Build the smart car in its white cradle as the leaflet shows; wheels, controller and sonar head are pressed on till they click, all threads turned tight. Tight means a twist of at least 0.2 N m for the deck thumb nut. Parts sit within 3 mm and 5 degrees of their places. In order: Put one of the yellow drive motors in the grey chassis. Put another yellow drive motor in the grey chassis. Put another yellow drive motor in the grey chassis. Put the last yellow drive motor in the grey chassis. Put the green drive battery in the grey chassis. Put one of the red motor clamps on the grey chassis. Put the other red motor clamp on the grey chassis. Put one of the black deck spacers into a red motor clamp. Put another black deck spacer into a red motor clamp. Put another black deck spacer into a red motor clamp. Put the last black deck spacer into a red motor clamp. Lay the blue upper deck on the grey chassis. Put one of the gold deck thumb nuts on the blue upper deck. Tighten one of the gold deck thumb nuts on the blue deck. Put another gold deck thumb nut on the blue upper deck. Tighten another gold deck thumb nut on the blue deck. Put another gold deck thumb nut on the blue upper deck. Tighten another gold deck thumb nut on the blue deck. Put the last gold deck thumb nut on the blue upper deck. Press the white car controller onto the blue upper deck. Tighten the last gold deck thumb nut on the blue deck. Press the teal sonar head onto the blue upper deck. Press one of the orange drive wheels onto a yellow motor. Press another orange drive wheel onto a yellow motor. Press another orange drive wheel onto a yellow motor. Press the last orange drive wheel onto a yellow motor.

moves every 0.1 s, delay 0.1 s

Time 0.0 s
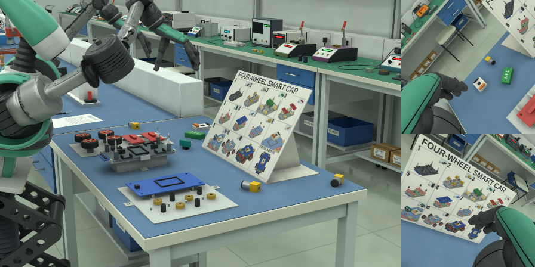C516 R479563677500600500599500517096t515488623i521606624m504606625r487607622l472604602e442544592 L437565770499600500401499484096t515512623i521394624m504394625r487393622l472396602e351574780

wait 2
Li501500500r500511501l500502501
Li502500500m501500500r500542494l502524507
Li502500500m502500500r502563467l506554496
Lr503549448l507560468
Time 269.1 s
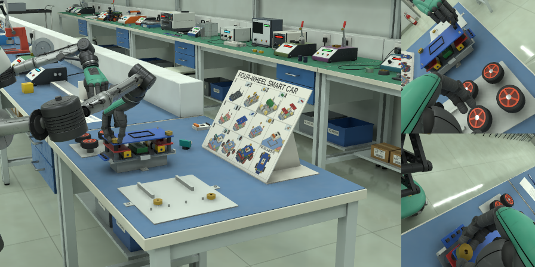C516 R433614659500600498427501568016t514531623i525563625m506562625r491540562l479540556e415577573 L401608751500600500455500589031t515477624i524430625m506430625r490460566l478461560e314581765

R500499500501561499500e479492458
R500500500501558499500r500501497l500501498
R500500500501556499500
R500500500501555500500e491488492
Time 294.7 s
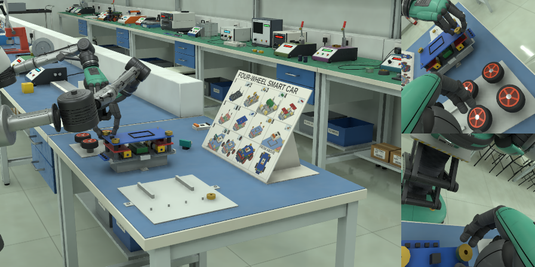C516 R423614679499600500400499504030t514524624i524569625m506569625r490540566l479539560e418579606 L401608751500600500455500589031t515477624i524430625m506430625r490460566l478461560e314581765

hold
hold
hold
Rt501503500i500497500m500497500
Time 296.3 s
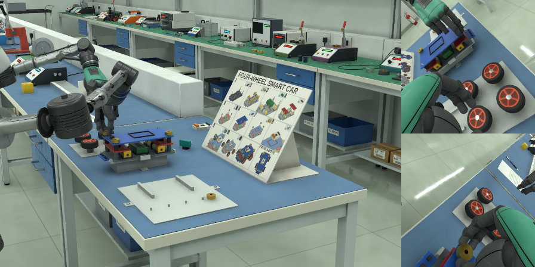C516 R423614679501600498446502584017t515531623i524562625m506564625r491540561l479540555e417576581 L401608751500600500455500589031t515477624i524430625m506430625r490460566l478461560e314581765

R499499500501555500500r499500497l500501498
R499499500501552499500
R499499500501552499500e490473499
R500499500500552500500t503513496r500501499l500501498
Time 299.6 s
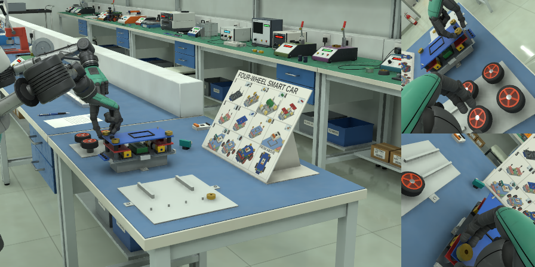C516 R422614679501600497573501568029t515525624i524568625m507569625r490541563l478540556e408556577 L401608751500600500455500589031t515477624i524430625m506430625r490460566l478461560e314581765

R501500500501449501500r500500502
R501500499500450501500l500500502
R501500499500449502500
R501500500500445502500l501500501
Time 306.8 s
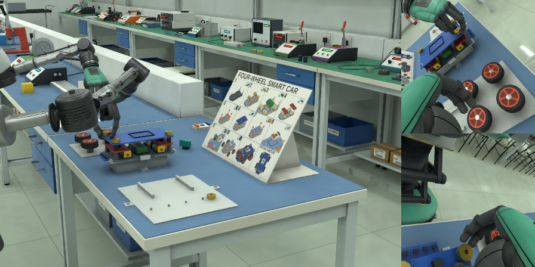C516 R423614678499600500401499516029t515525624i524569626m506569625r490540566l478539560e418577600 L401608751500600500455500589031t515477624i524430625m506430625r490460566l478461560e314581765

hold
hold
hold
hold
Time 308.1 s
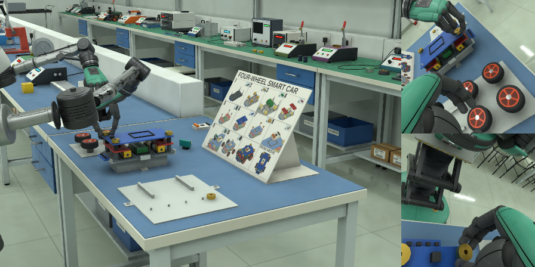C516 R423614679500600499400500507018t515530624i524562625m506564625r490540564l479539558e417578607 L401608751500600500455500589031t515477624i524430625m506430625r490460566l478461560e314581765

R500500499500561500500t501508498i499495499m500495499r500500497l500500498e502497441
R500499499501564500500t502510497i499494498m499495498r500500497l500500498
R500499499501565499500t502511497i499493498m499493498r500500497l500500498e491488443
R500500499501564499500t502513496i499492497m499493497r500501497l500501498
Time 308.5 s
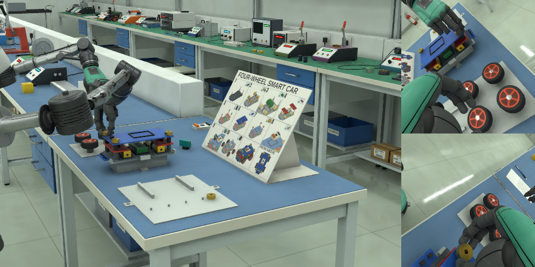C516 R423614679500600498437502577017t515531624i524562625m506564625r490540560l479540555e417576587 L401608751500600500455500589031t515477624i524430625m506430625r490460566l478461560e314581765

R500499500502560500500t502514496m500493497l500501498e485477464 Le501500500
R500499500502555500500r500501498l500501498e484470477
R500499500501552500500r499501498l500501498
R500499501500551500500
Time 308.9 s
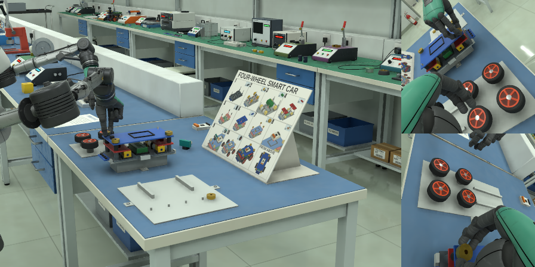C516 R423614679500600498513502599016t515531624i524562625m506563624r490541557l478541552e412567572 L401608751500600500455500589031t515477624i524430625m506430625r490460566l478461560e314581765

R500499501500551499500
R500499500500554499500r500502499
R500499501500557499500
R500499501501561500500e492471548
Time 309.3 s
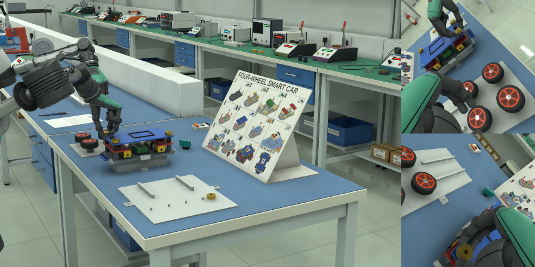C516 R423614679500600498575501566016t515531624i524562625m506563624r490542556l478541551e408556576 L401608751500600500455500589031t515477624i524430625m506430625r490460566l478461560e315582765

R500499501501563499500
R501499500500564499500e488480561
R501500501499565500500
R501499500500565500500e488497558
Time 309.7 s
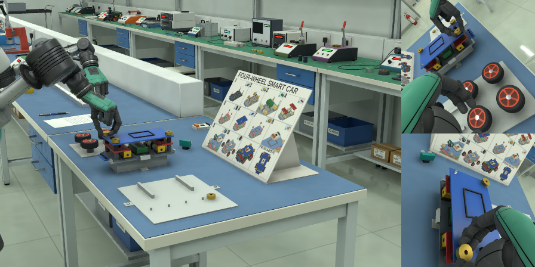C516 R423614679500600499599499486017t515531624i524561625m506563624r490543556l478541551e405546596 L401608751500600500455500589031t515477624i524430625m506430625r490460566l478461560e314581765

R501499500500565500500
R500499500500564500500
R500500500500563500500e496516539
R500500500500544501500
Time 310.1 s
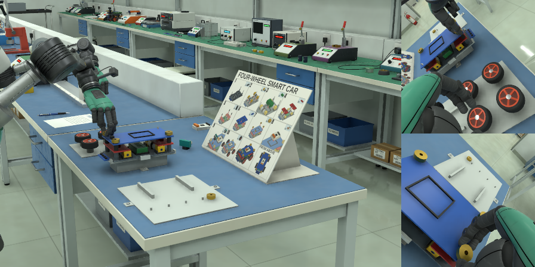C516 R423614679501600499552498414016t514531624i524561625m506563624r490543556l478541551e402548617 L401608751500600500455500589031t515477624i524430625m506430625r490460566l478461560e315581765

R500499500500521501500
Rt504515495
hold
Rt505513496i499495499m500494498
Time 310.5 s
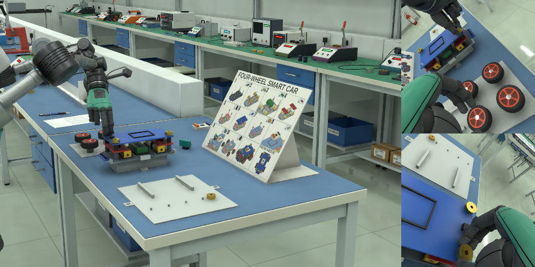C516 R423614679501600498525498403016t514531624i524561625m506564625r490543556l478541551e401551623 L401608751500600500455500589031t515477624i524430625m506430625r490460566l478461560e314581765

Rt503508498i499497499m500496499
Rt500501500i500499500m500499500
R500499499500492500500t499499500i500500499m500501500
R500499499500469500500t499499500i500501500
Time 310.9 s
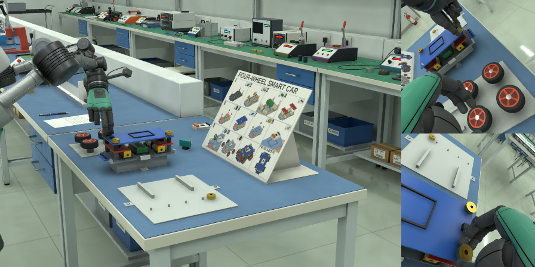C516 R423614679500600498526498403018t514530624i524562625m506564625r490543556l478541551e402551623 L401608751500600500455500589031t515477624i524430625m506430625r490460566l478461560e314581765

R499499500500447501500t500499500i500502500m500502500e502485471
R499499499500437501500t500498500i500503500m500503500
R498499499500436500500t499497500i500503500e506489453
R499499499500436500500
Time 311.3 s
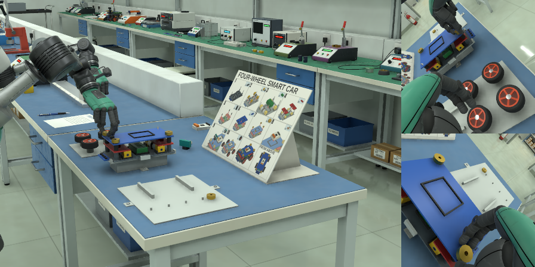C516 R423614679500600498582499443023t514527624i524564625m506567625r490543556l478541551e402547613 L401608751500600500455500589031t515477624i524430625m506430625r490460566l478461560e314581765

R499499500500436500500t500499500i500503500m500501500r500499502l500499502e510504442
R499500500500436501500t501499500m500501500r500498506l500499503
R499500499500436501500i500502500m500501500r500499504l501497504e510521440
R500500499500438501500i500502501r500497504l501499505
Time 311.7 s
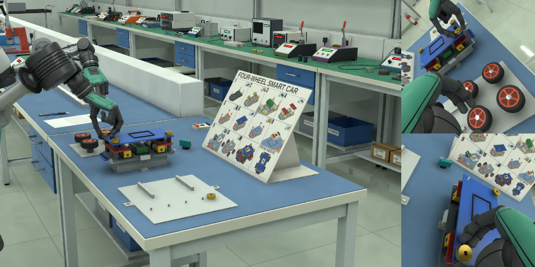C516 R423614679500600498596501527028t514525624i524567625m506568625r490541560l478540554e406548591 L401608751500600500455500589031t515477624i524430625m506430625r490460566l478461560e314581765

R500499499501440500500r500498504
R500500499501444501500l500501503e507531467
R501500499501447501500r500500502l500500502
R501500500501449501500r500500502
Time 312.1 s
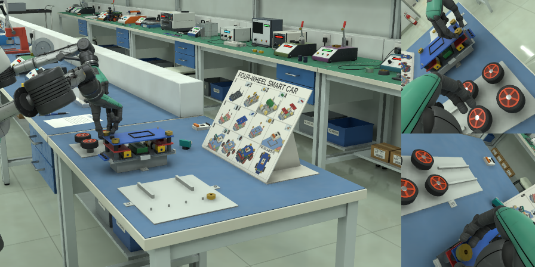C516 R423614679501600498546502589029t515525624i524569626m506569625r490539564l478540558e409560573 L401608751500600500455500589031t515477624i524430625m506430625r490460566l478461560e314581765

R501501500500449501500
R501501500500448501500r500501501
R501500500500444501500r500501501
R500500500500440501500
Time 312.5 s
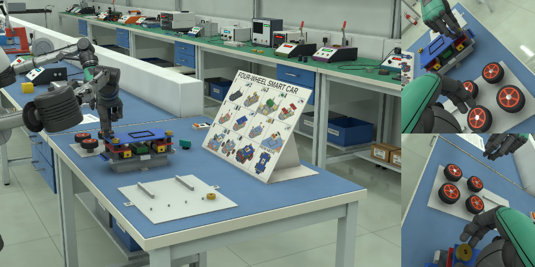C516 R423614679501600498476502597029t515525624i524569626m506569625r490540566l478539559e413570573 L401608751500600500455500589031t515477624i524430625m506430625r490460566l478461560e314581765

R500500501500437501500e511513551
R500500501500436501500
R500500501499436500500e501503563
R499499500499441500500
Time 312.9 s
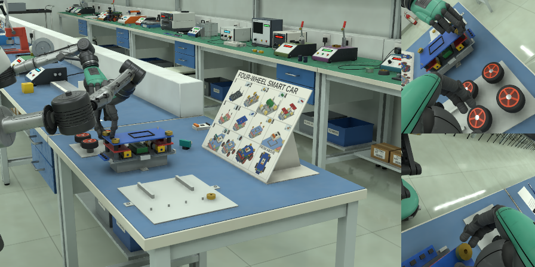C516 R423614679500600500411500545029t515525624i524569626m506569625r490540566l478539559e418577591 L401608751500600500455500589031t515477624i524430625m506430625r490460566l478461560e315582765

R499499500499463500500
R500499500499485500500
hold
R500500499
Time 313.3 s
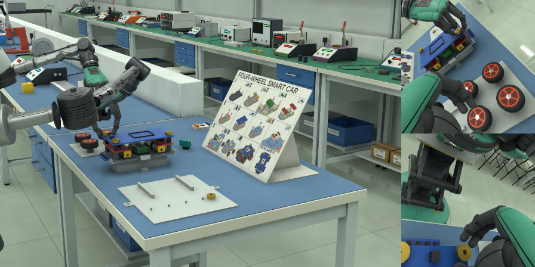C516 R423613679499600500400499502029t515525624i524569626m506569625r490540566l478539559e417578607 L401608751500600500455500589031t515477624i524430625m506430625r490460566l478461560e315582765

Ri500498500
Rt500505500i500494500m500495500
R500500499i500494500
Ri500495500m500495500
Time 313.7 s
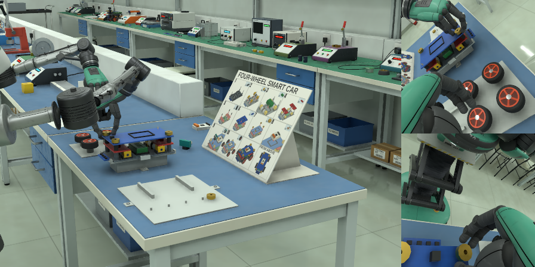C516 R423614679500600499400500502023t515527624i524565626m506566625r490540566l478539559e417578607 L401608751500600500455500589031t515477624i524430625m506430625r490460566l478461560e315582765

R500500499500501500500t501500500i499498499m500501500
Rt501506499i499496499m500498499r500500499l501500499
Rt501513497i499493498m500495498r500500497l501500497
R500500500500515499500t501510497e502497486
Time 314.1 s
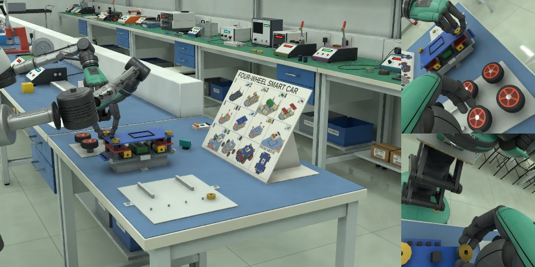C516 R423614679500600499400500503019t515530624i524563626m506564625r490540565l479539559e417578607 L401608751500600500455500589031t515477624i524430625m506430625r490460566l478461560e314582765

R500500500500538499500t501511497i499492498m500494498r500500497l501500497
R500500499500557499500t501511497r500500497e503497444
R500500499501563500500t502513496i498491497m500494498r500500497l500500498
R500500499501565500500t502515496i498490497m499493498r500500497l500500498e493491441
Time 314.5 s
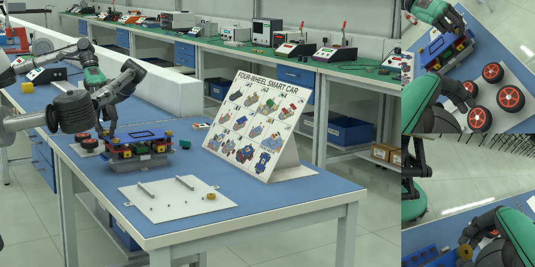C516 R423614679501600498416502555017t514531624i524563626m506563625r490540561l479539555e418577595 L401608751500600500455500589031t515477624i524430625m506430625r490460566l478461560e315582765

R500500500501565500500t503515495m499492497r500500497l500500498
R500500500501562499500l500501498e486479458
R500500500501556499500r500501498e484471471
R500499500501552499500
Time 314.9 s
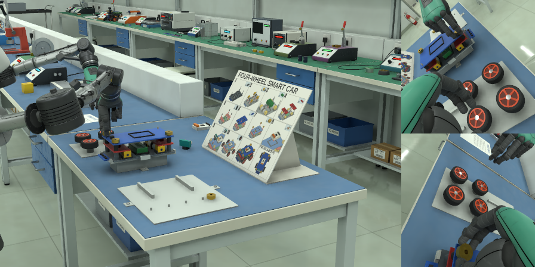C516 R423614678501600498487502599016t515531624i524562626m506562625r491540558l479540553e414572575 L401608751500600500455500589031t515477624i524430625m506430625r490460566l478461560e314581765

R500500500501551500500i498490497l500501499
R500500500501552500500r499501499e489469508
R500499500500553500500e488463521
R500499500500556500500e487461533
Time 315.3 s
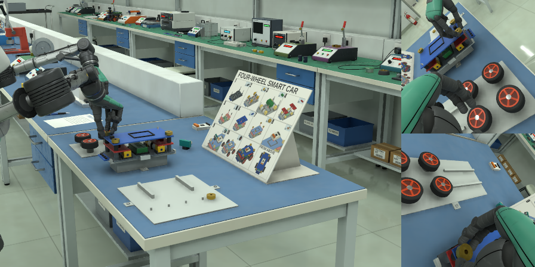C516 R423614678500600498555501583016t516531624i525562626m506562625r490541557l478541551e409560572 L401608751499600500455500589031t515477624i524430625m506430625r490460566l478461560e314581765

R501500500500559499500t501515496r500502499l500501499
R502499500500563499500e488470554
R504499498500565499500t506514496m501491497
R504500497499566500500t505512496i497498499e486485562
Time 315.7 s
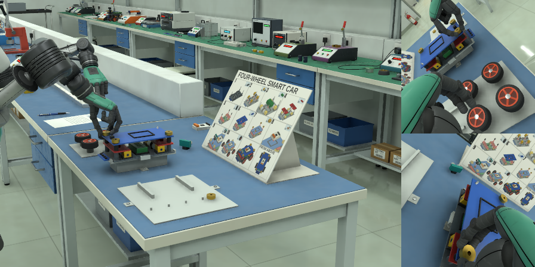C516 R422614679500600499599500517013t515532624i524557624m506564625r490543556l478542551e405546588 L400608751500600500455500589031t515477624i524430625m506430625r490460566l478461560e314581765

R501500498499565500500t500511497i498499499m500494498e487494560
R500500498499565500500t497510497
R499500498500565500500e493511549
R499500498500565501500
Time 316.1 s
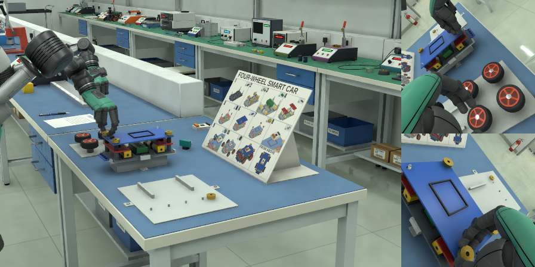C516 R423614679501600499575498434014t517531624i523558624m506563625r490543556l478542551e400543611 L401608751500600500455500589031t515477624i524430625m506430625r490460566l478461560e315581765

R498500499500553501500t498512496m500493497
R498500499500530501500
Rt498513496i499496499m500491497
R497499499t499515495
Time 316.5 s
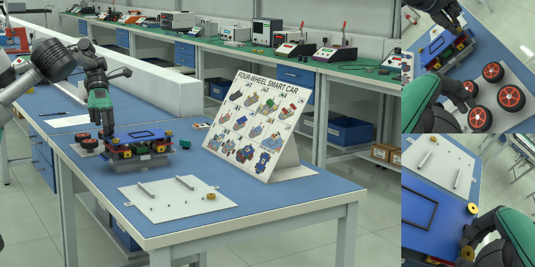C516 R424614679501600498525498403014t516532624i523558624m505563625r490543556l478542551e400549623 L401608751499600500455500589031t515477624i524430625m506430625r490460566l478461560e315581765

hold
Rt499512496m500493497
Rt499504499i500499500m500497499
R497499499500497502500t500499500i500501500m500501500
R497499499500478502500t500499500e498491490
R497499500500454502500t500499500i500502500m500502500
